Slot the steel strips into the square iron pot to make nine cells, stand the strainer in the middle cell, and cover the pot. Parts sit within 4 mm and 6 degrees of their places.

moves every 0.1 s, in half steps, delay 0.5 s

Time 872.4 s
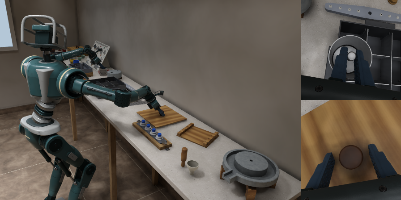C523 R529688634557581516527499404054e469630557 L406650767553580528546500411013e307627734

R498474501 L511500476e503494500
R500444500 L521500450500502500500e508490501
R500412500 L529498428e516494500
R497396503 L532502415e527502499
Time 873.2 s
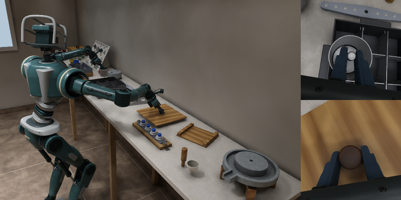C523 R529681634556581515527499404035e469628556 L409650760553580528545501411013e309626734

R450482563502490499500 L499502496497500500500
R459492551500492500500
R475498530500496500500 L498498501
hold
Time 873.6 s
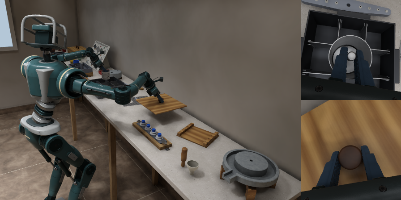C523 R525662638556581517530500405035e471625559 L415652745553580528545501411013e314626734

hold
hold
hold
hold
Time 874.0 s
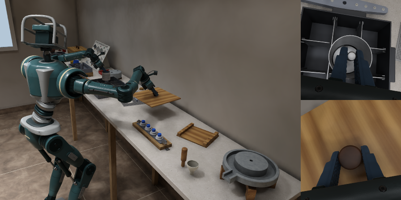C523 R516658650555581521536500407035e473626566 L416652744553580527545499411013e314627734

L500516500
L498534501503500500500
L500552503
L500562503
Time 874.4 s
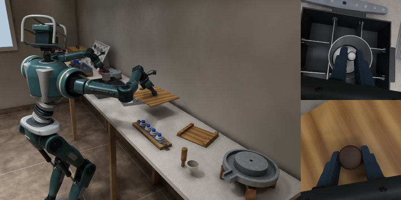C523 R516659651555581521536500407035e473626566 L416652744553580527545499411013e314627734

L498568501
L497568500
L499562498
L499554498
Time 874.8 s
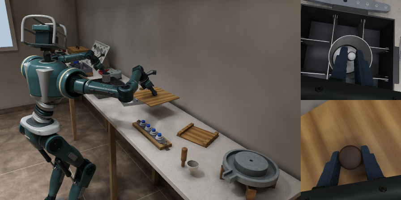C523 R516659651555581521536500407035e473626566 L416659745553580527545501411013e313630733

L499540498
L497524500
L500510500
hold
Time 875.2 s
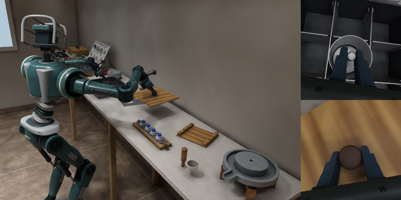C523 R516659651555581521536500407035e473626566 L416673745553580527545501411013e312637733

hold
R482498519500492500500 L500502500500500500514
R463496540500482500500
R444496561502474499500
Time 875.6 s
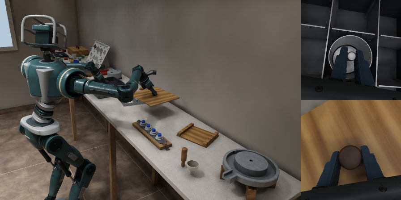C523 R516659651555581521536500407035e473626566 L416679745553580527545500411013e311639732

R432496572502468499500e508496535
R427498579499466498500
R423496583500464500500
R419498585500464500500 L500492500
R421498581500464500500 L497482500
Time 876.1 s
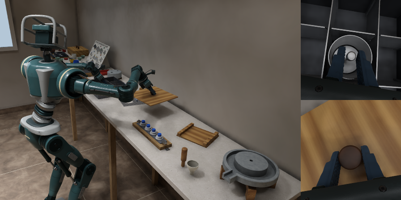C523 R511659656553581526544500410035e473626569 L416680745553580527545500411027e311640732

R420498582500462500500 L494462499500502500500e494476505
R420496582502464499500 L487442500502506499500
R420496582502464499500 L472424500502512496500
R421498581500464500500 L456418502504516492500
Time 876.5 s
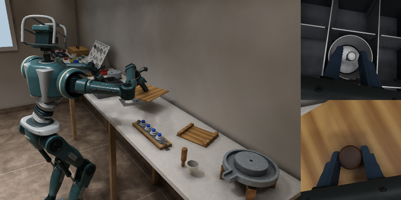C523 R495659674545581539565500424035e475627580 L416680745553580527545501411027e312639732

R420496582500464500500e489498570 L442416501503522488500
R420496579500464500500e487496567 L433420500503526488500
R419496581502464499500e481500572 L426420500504528486500
R420496579502464499500e476500573 L425420499503528485500
